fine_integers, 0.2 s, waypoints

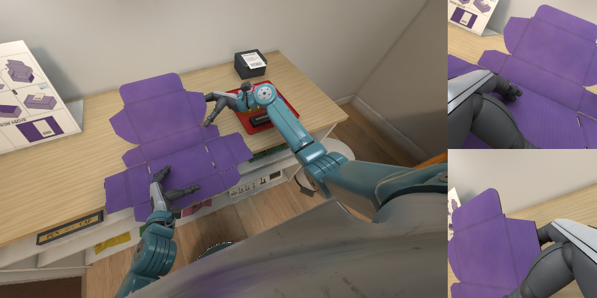R 572 -114 93, -14 94 -33, 98 9 -16, 96, tips 15 -12 123, 21 106 124, 4 106 126. L 402 12 26, 48 -73 -49, -82 -57 5, 96, tips 15 13 123, 21 -106 124, 4 -107 125. Base. Camera 155 -27 529, 49 -21 -84, -39 -92 0
57154,-11396,9259,-14287,-13943,-8369,9600,1481,-1206,12304,2143,10568,12424,424,10590,12580,40154,1221,2579,20985,-10552,11916,9600,1544,1250,12279,2119,-10567,12423,411,-10680,12490,0,0,0

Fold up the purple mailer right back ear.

54065,-13311,5931,-14129,-15399,-8241,9600,1507,-1261,12273,2135,10568,12437,410,10598,12578,39976,1043,1879,20982,-10320,11525,9600,1521,1212,12282,2119,-10567,12424,-289,-10060,12688,18,0,2
